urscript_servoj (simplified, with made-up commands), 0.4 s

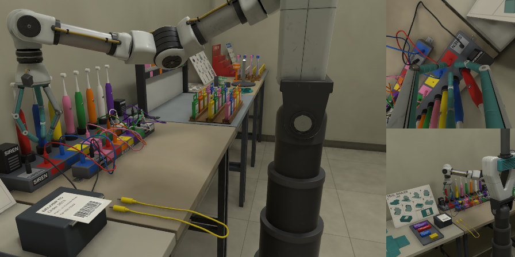R joints 61 2 -56 67 47 -103 44, 673 16 117, 3 0 -100, 100 10 3, 22, tips 0 -17 200, 15 9 200, -15 9 200. Torso joints 432. Base. Camera 45 644 391, 28 -91 -31, -96 -29 -1
servoj([1.0604, 0.0420, -0.9760, 1.1629, 0.8247, -1.7915, 0.7676])
rq_move(223)
set_thumb([0.000, -0.017, 0.200])
set_index([0.015, 0.009, 0.200])
set_middle([-0.015, 0.009, 0.200])
set_torso([0.432])
set_base([0.000, 0.000, 0.0000])

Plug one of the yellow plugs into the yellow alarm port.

servoj([1.1306, 0.1339, -1.0575, 1.4152, 0.9370, -1.8737, 0.6330])
rq_move(222)
set_thumb([0.000, -0.018, 0.200])
set_index([0.015, 0.008, 0.200])
set_base([0.000, 0.000, 0.0001])
